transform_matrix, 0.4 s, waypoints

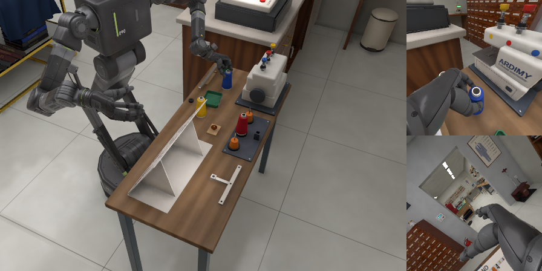R 501 -352 487, 46 88 -7, 89 -46 6, 96, tips 15 -12 123, 21 106 124, 4 106 125, -13 107 122, -28 104 102. L 331 417 92, 59 -5 -81, -9 -100 0, 21, tips 15 -21 124, 15 -71 125, 6 -44 67, -10 -40 60, -21 -39 54. Base. Camera 1235 -917 1240, -43 55 -71, 77 64 3
right matrix: -0.024 0.886 0.463 0.501 0.094 -0.459 0.883 -0.352 0.995 0.065 -0.072 0.487; gripper: 0.096; thumb: 0.015 -0.012 0.123; index: 0.021 0.106 0.124; middle: 0.004 0.106 0.125; ring: -0.013 0.107 0.122; little: -0.028 0.104 0.102
left matrix: 0.806 -0.090 0.586 0.331 -0.072 -0.996 -0.054 0.417 0.588 0.001 -0.809 0.092; gripper: 0.021; thumb: 0.015 -0.021 0.124; index: 0.015 -0.071 0.125; middle: 0.006 -0.044 0.067; ring: -0.010 -0.040 0.060; little: -0.021 -0.039 0.054
base: 0.000 0.000 0.000

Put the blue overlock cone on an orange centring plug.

right matrix: -0.024 0.886 0.463 0.501 0.094 -0.459 0.883 -0.352 0.995 0.064 -0.072 0.487
left matrix: 0.803 -0.095 0.588 0.332 -0.074 -0.996 -0.058 0.415 0.591 0.003 -0.807 0.111; gripper: 0.006; thumb: 0.016 -0.041 0.120; index: 0.018 -0.052 0.120; middle: 0.006 -0.044 0.065; ring: -0.010 -0.041 0.057; little: -0.021 -0.040 0.051
